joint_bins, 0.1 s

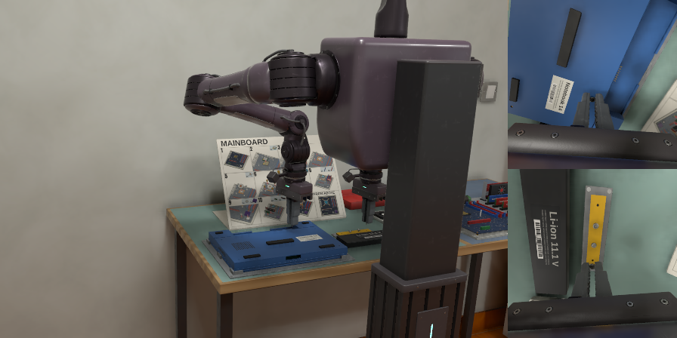R joints 90 46 -126 114 -56 -14 54, 369 -202 45, 0 0 -100, 99 17 0, 7. L joints 79 25 -107 108 -72 -16 96, 364 62 71, 0 0 -100, 97 25 0, 7. Torso joints 801. Base. Camera -906 702 570, 90 -36 -24, -37 -93 2

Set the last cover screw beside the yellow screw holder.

125 129 131 127 127 127 126 0 129 128 128 129 127 129 129 0 127 128 128 128
